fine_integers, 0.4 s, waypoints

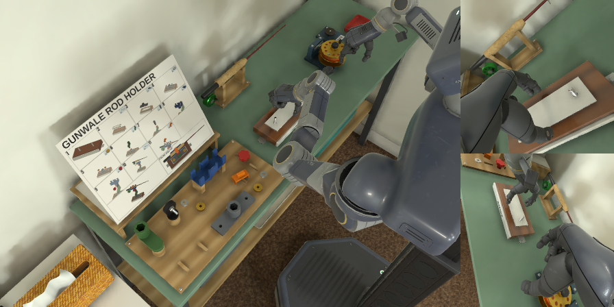R 404 -420 174, 0 0 -100, 71 70 0, 42, tips 15 8 125, 15 86 126, 6 43 75, -10 40 66, -21 39 60. L 504 -193 54, -1 -1 -100, -100 0 1, 66, tips 15 -7 125, 23 -87 126, 6 -90 125, -10 -39 64, -21 -39 59. Base. Camera 22 683 1252, 35 -42 -83, -77 -64 0
40367,-41993,17396,-12063,-28992,11,4217,1520,757,12462,1511,8619,12563,584,4327,7468,-994,4002,6603,-2135,3877,5967,50435,-19346,5396,22117,-22127,9,6628,1505,-721,12461,2341,-8654,12562,622,-9044,12516,-974,-3946,6428,-2134,-3897,5891,0,0,0

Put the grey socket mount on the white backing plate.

40351,-41932,17420,-12065,-28995,17,4208,1517,770,12458,1514,8640,12563,585,4329,7479,-983,4007,6628,-2109,3878,5948,49033,-13833,8758,22209,-22205,-4,6549,1490,-687,12462,2433,-8714,12562,622,-8706,12518,-972,-4039,6586,-2100,-3913,5921,-17,-1,1
